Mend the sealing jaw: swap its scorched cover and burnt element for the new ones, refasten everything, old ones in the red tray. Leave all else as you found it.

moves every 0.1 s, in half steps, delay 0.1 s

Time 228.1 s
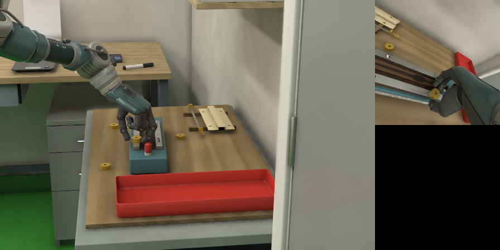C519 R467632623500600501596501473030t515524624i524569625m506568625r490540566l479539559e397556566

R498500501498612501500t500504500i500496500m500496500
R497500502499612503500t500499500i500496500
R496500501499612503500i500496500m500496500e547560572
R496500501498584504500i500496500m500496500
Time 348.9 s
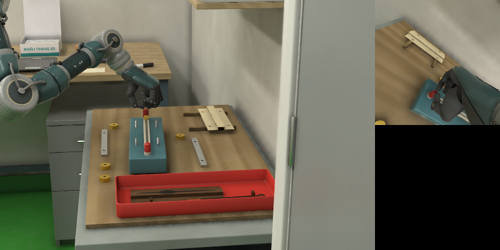C519 R470631675500600501600500509000t518536606i519556608m507544574r490540566l479539560e396603608

Rt500499500i500499500m500500501r500500501l501500500
R498504501t500503499i500498499m499500500r500500499l500500499
R498514501t499500501i499502501m499500501r500500501l500500501
R497520502t500501501
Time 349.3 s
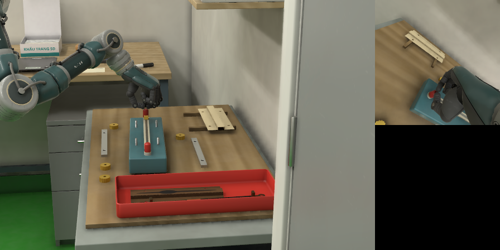C519 R470632674500600501600500509000t518537605i519554607m506543574r490540565l479539559e396603608

R497524502
R497532502t500498502
R496540501t500501500i500498500m500500499r500500498l500500498
R496542501t501505499i501495499m500500497r500500497l501500497
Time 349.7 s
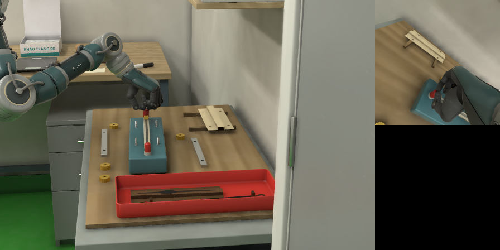C519 R470633675501600501600498509000t517538603i519554605m506544574r490540566l479539560e395603609

R496540501i501494500r500500497
Rt501503502i500497502m500500497r500500497l501501497
Rt501502503i500499503m500500497r500500497
Rm500500497
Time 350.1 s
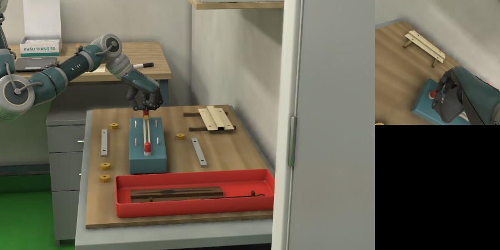C519 R470633675502600502600498509000t517538601i520554603m506544571r490540562l479540556e394603608

R496530501t501501503
R496518501t501499504i499502504m500500502r500500502l500500502
R496504501t501498504i499504504m500500505r500501503
R496490501t500497504i498505504m500500502r500501503l500500503
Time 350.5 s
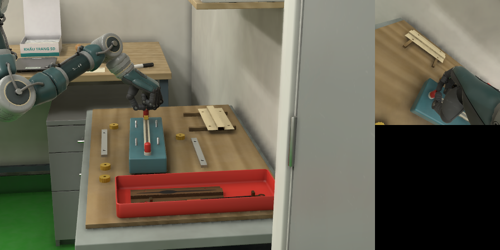C519 R470633675501600501600499509000t517538602i520554604m506544570r490540562l479540556e395603609

R496486501t501490505i498512504m500500502r500500502
R497488502t500489503i498512502m500500502r500500502
Rt500493501i499507500r500499501l500499501
Rt500498499i500501499r500499501
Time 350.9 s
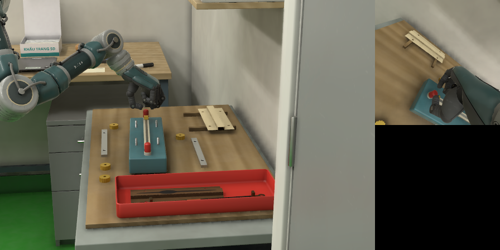C519 R470631675500600501600500509012t518528607i517566608m506543573r490541565l479540559e395603609

R498506501
R498516501i500499500
R497524502e497500495
R497526502
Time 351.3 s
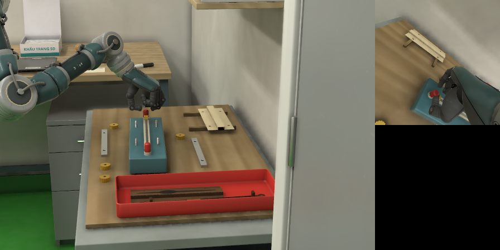C519 R470633675500600501600500509012t518528606i518566608m506543574r490540566l478539559e395603609

R498520501
R498510501
hold
hold
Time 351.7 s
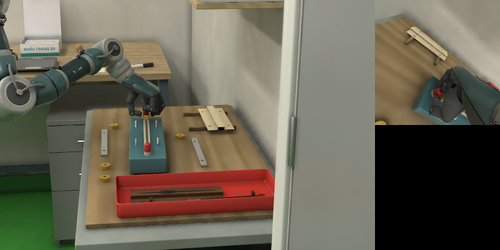C519 R470637675500600501600500509012t518528606i517566608m506543574r490540566l478539559e394603608

Rt500505500i501495500
hold
Ri501495500
Rt500502500i500495500
Rt500497500i500495500
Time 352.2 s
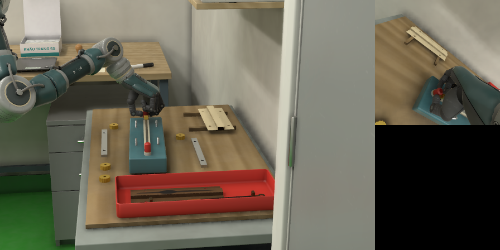C519 R470637675500600501600500509006t518532607i518561608m506543574r490540566l478539559e394603608

Rt500498499i500499499
Rt500501499i500498498m500500499r500501498l500500499
Rt500502499m500500497r500500497l501500498
R497496502r500500497l501500497
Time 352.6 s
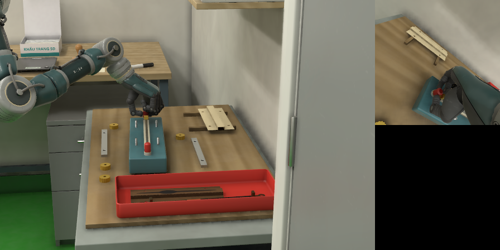C519 R470637675500600501600500509005t518531606i518559608m506543573r490540565l478539559e394603608

R497492502t500501500i500497499m500500497r500500497
R498490501m500500497l500501498
Rr500501498
Rt500501499l500501499
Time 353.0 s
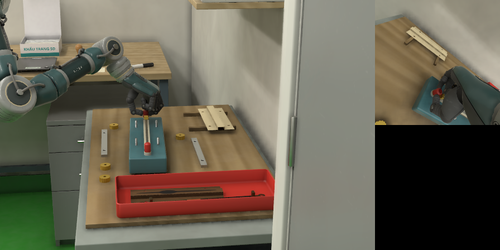C519 R470636675500600501600500509005t518532607i518559608m506544569r490540562l479540556e394603608

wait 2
Ri500498499
Rt500500501i500499500
Rt500499500i500501500
Rt500498500i500502500
Rt500497500i500503499
Rt500497500
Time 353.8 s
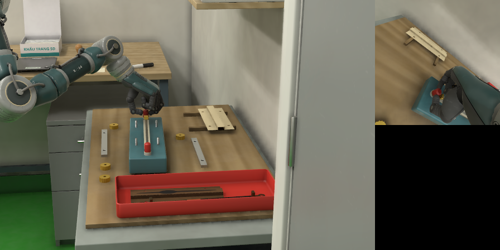C519 R470635674500600501600500509007t518531607i518561609m506544569r490541561l479540555e394603608

Rt499496500i499506500m500500502r500500502l500500502
Rt499498500i499505500m500500504l500499503
Rm500500504
Ri500501499m500500503r500500502l500499502
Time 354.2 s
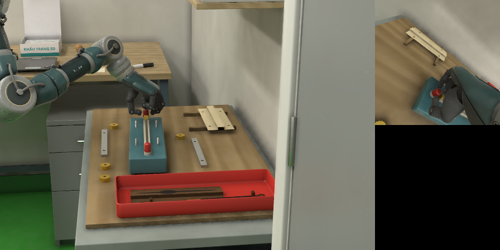C519 R470635674500600501600500509014t517526607i517566609m506543570r490541562l478540557e394603608

R499488503m500500502
R499466503t500500499r500500502l501500501
R519460514t500498499i500502500
R549474530r500500502
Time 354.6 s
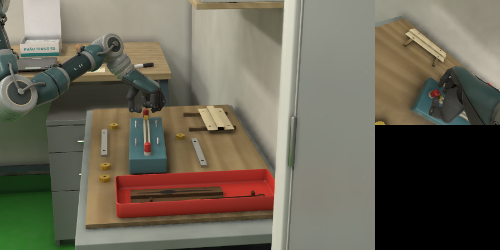C519 R470632675500600501600500509014t517526607i517567608m506543574r490541564l479539559e395603608

R575494544498498501500t500498500r500499501
R589510552
R594520556500498500500
R595524557
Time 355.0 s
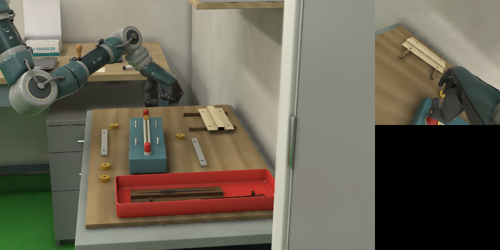C519 R485631682499600500600501510017t517524606i517569608m506543574r490540566l479539559e407602619

R594524556501498497500
R596524555501496497500e563464571
R593524554e563456574
R588522550e558450577
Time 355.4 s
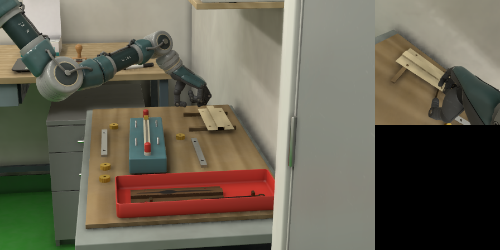C519 R505636694499600500599501511017t517524606i517569608m506543574r490540566l479539559e420596635

R567524540
R541528526501498497500
R517524511
R504512502
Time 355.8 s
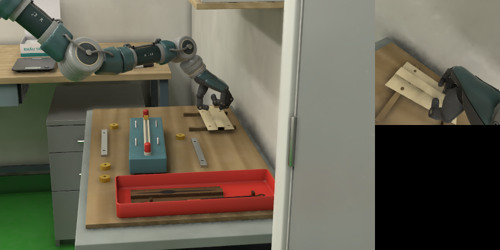C519 R520641702499600500599501512017t517524606i517569608m506543574r490540566l479539559e430588648

hold
hold
hold
R497508502
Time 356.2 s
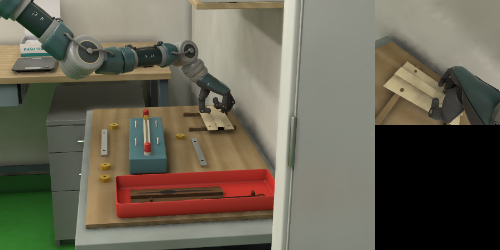C519 R521643702500600500599500513017t517524606i517569608m506543574r490540566l479539559e430587649

R495518503
R495524503500498500500
R497522502
R498512501
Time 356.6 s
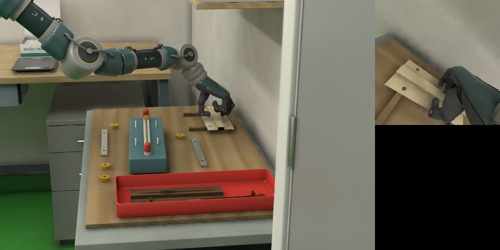C519 R521646703500600500599500513017t517524606i517569608m506543574r490540566l479539559e430588650

hold
hold
Rt500503500i500498501
Rt500505500i500496501
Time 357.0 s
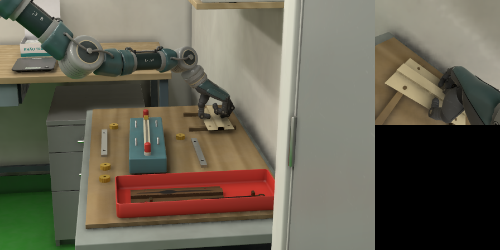C519 R521648703500600501599500514017t517524606i517569607m506543574r490540566l479539559e430587651

Ri500496501
Ri500496500
Rt500497500i500496500
Ri500496501
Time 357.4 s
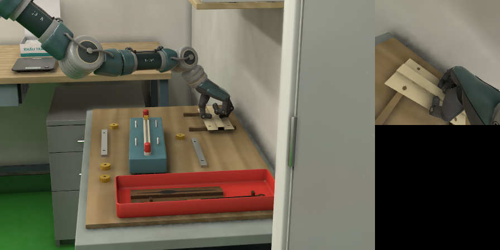C519 R521648703500600501599500514011t517528606i518564607m506543574r490540566l479539559e430587651

Ri500496501
Ri500496501
Ri500496500
Ri500495500
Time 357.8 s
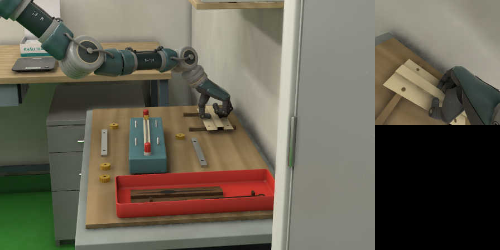C519 R521648703500600501599500514012t517525606i518560608m506543574r490540566l479539559e430587651

Rt500502500i500499500
Rt500505499i500499499m500500498r500501498l500500499
Rt500506498i500498498m500500497r500500497l500500497
R496498501m500500497
R497490499i501494498m500500497r500500497l501500497
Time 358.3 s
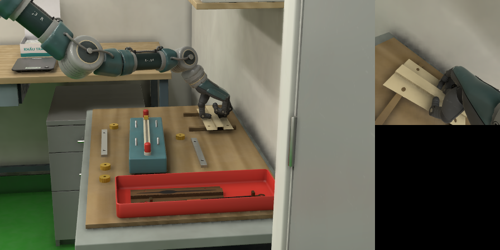C519 R521648703500600501599500514009t517528606i518560607m506543572r491540564l479539558e430587651

R498484501m500500497r500500497
R498478501m500500497l501501498
R497472502m500500497r499500497l500500498
R497470502
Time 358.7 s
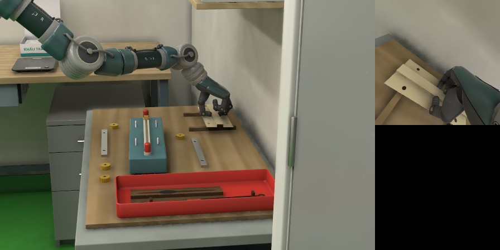C519 R521645703500600501599500514009t517528607i518560608m506543568r491540561l480539555e430588650

R498480501m500500497r500501497l500500498
hold
hold
Rm500501498r499501499l500501499
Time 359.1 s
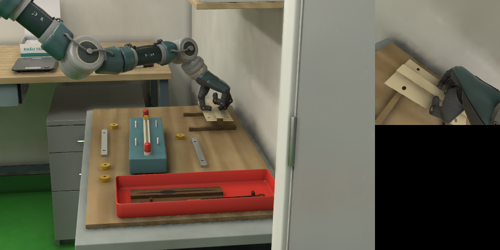C519 R521641703500600501599500514009t517528607i518560608m506543565r491541557l479540552e430587649

R494496499
R482492483
R468488461m500501499r500501499l500501499
R449482437500502500500
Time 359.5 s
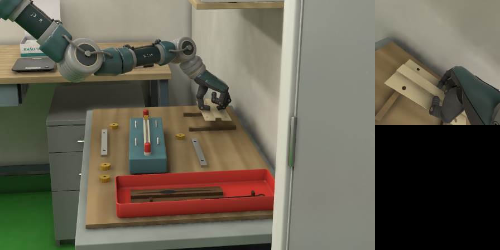C519 R519640700500600500599500514009t517528607i518560608m506545563r490541557l479541551e429588647

R437476422502502499500
R431474413
R430474412e449518400
R430474412500502500500e448510403
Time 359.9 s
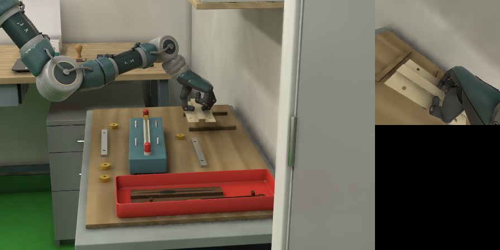C519 R506635683501600501599499513010t517528607i518560608m506545562r490542556l478541551e419596629

R430476412e445504405
R430476415500502500500e441496407
R430476412
R430482412502500499500
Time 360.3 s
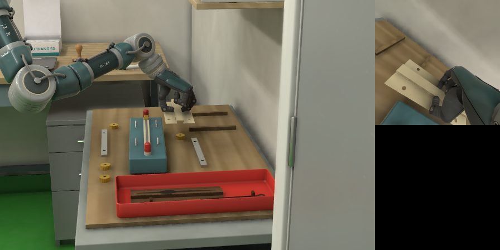C519 R491630665502600502599498511010t517528607i518560608m506545562r490542556l478541551e407597608

R430490412502500499500
R434500417
R442508426500502500500
R460520450
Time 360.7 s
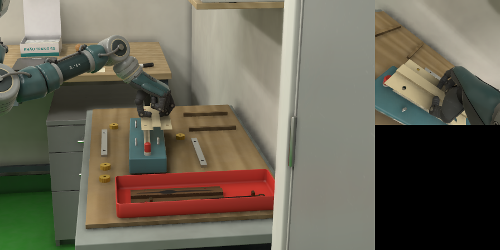C519 R477629647503600503599497511010t517528607i518560608m506545562r490542556l478541551e392592590

R479528475
R491522494
hold
R498500501
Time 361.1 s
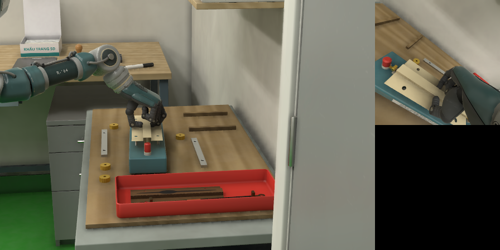C519 R473634641503600503599497510010t517528607i518560608m506545562r490542556l478541551e384590584

hold
hold
hold
R498496501
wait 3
R497500502
R497502502
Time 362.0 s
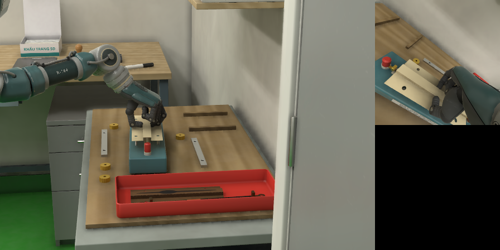C519 R473633641503600503599497510010t517528607i518560608m506545562r490542556l478541551e384589584

R497508502
R498514501
R498516501
R498516501
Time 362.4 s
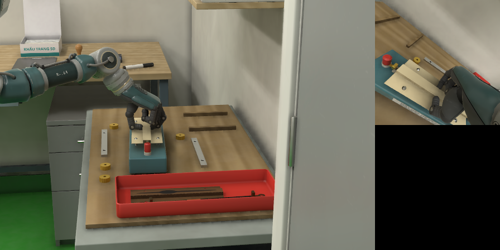C519 R473636641503600503599497510010t517528607i518560608m506545562r490542556l478541551e384590584

R497516502
R497516502
R497510502
hold
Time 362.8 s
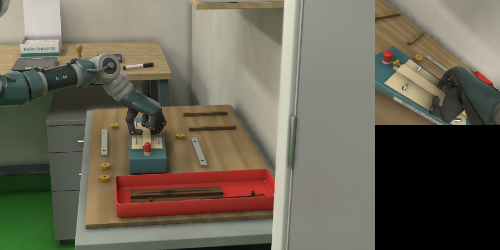C519 R473639641502600503599497510010t517528607i518560608m506545562r490542556l478541551e383591585

hold
Rt500501499i501496498
Rt500500499i500499500
Rt500499500i500501500
Rt500498500i500502500
Rt500497500i500503500
Rt499497500i499503500
Rt499495500i499508500m500499504r500500503l500500502
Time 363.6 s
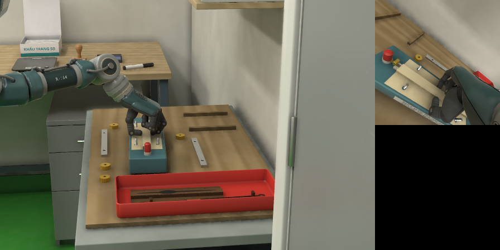C519 R473639641503600503599497510013t517526606i518562608m506545562r490542556l478541551e383591585

Rm500498507r500499504l500499503
Rt500497500i499506499m500499508r500497505l501498506
Ri499503499m500500507r500499506l500499503
Rt500502500i500500499m500500505r500500506l501499505
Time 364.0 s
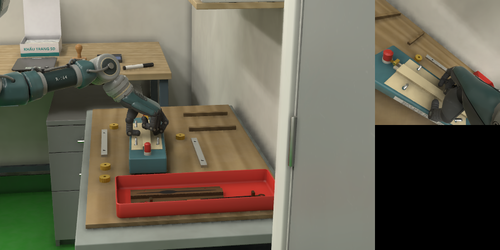C519 R473639641502600503599497510021t516521606i517570608m506543569r490541560l478540554e383591585

Rt500502500i500498500
Rt500504499i501495499m500500499r500500499l501500501
R499500503t501504499i501495499m500500497r500500497l500500497
Rt501504499i501496499m500500497l501500497
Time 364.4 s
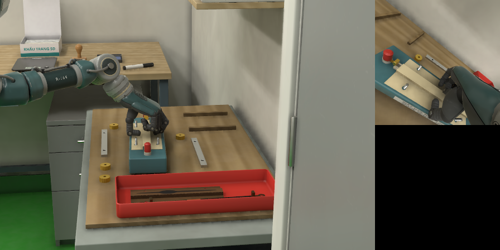C519 R473639641502600503599497510018t517523606i517569607m506544573r490541565l479539559e383591585

R501488502t500500501i499503501m500500502r500500502l500500502
R506468501t500498501r500500502l500500502
R529464497t500498501i500501501r500500503l500500503
R566482495499498503500t500502499i501496499m500500499r499500500l501500500
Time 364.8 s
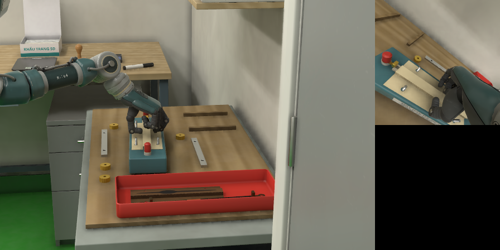C519 R474637641503600503599497510016t517525606i517569607m506543573r490540565l479539558e384591585

R594504494498498504500t500501500i500499500m500500501r500500501l500500501
R604520494497498502500t500504499i500498499m500500499r500500499l500500499
R601532494498498501500t500500501i499501501m500500501r500500501l500500501
R591538493498498501500i500501501
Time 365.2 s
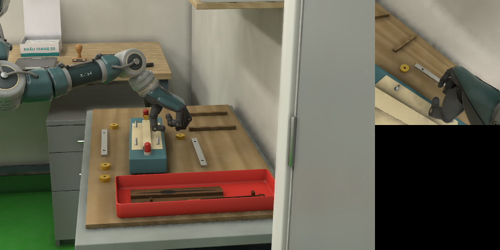C519 R491637640500600501599500512014t517526606i517567607m506543574r490540566l479539559e397591591

R570538494
R541538497
R516528499499500498500
hold
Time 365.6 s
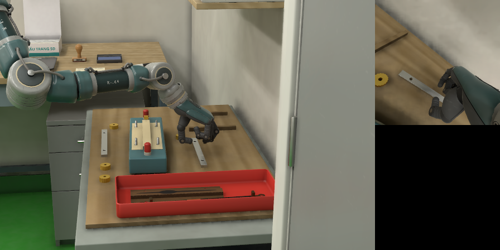C519 R507645638499600501599501513014t517526607i517567608m506544574r490540566l479539560e408591600

hold
R497500502
hold
R497504502
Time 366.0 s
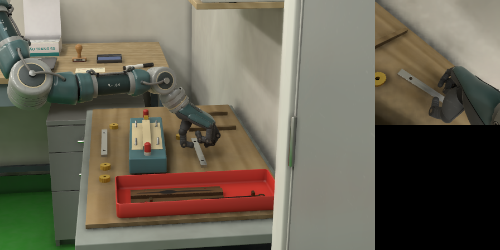C519 R508647638500600500599500513014t517526607i517567608m506544574r490540566l479539560e408592600

R497512502
R495520503
R497524502
R497518502
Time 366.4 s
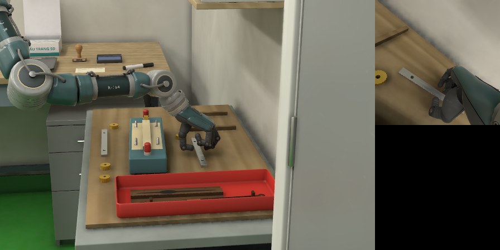C519 R507649638500600500599500513014t517526607i517567608m506544574r490540566l479539560e408593601

hold
R497504502
Rt500503500i500498501
Rt500505500i500496501
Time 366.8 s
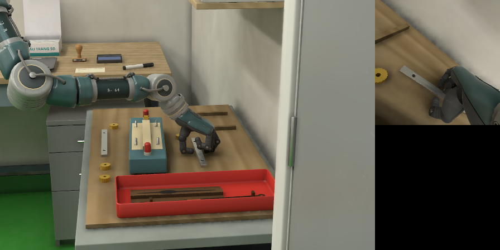C519 R507651638500600501599500513014t517526606i518567607m506544574r490540566l479539560e408593602

Ri500496501
Ri500495500
Rt500502500i500495500
hold
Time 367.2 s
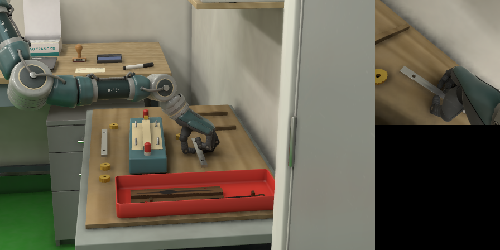C519 R508651638500600501599500513007t517531606i518562607m506543574r490540566l479539560e408593602

Rt501502500i501496501
Rt501499500i500499500
Rt501501499i501498499m500500499r500500498l500500499
Rt500504498i500496498m500500497r500500497l501500497
hold
R496498501t500505498i500495498m500500497r500500497l501500497
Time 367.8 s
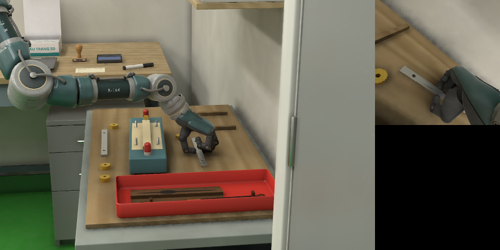C519 R508651638500600501599500513005t518532606i518560607m506544572r490540564l479539558e408593602

R496490501m500500497r500500497
R496484501i501494498m500500497l500500498
R497476499m500500497r500500497l500500498
R498472501
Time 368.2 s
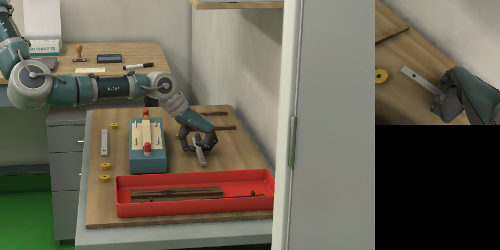C519 R507649638500600500599500513004t518533606i518560608m507544568r490540561l479539555e408593601

R498470501m500500497r500501497l500501498
R499478503
Rm500500497r500501498l500501498
hold
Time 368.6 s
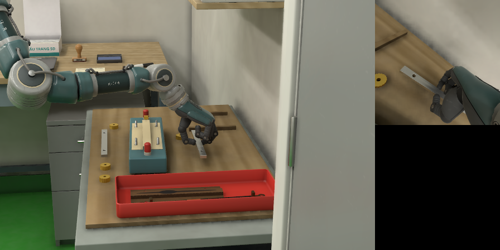C519 R507645638500600500599500513004t518533606i518560608m507544565r490541558l478540553e408592600

hold
R476486504m500501499r500501499l500501499
R452472507502500499500
R427456509503502501500e456494455
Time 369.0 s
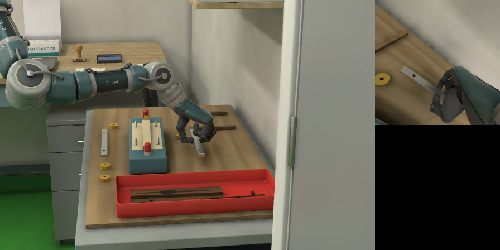C519 R505643639500600501599500513005t518533606i518560608m507544563r490541557l478541551e407592599

R412448512503502501500r499501499e450488449
R406452514503502501500
R412464515506502501500
R436490511
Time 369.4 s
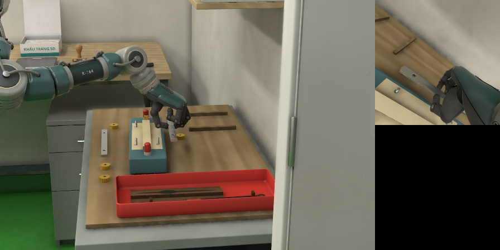C519 R487633641500600503599500511005t518533606i518560608m507545563r490542556l478542551e396590590

R461512506
R483514504
hold
hold
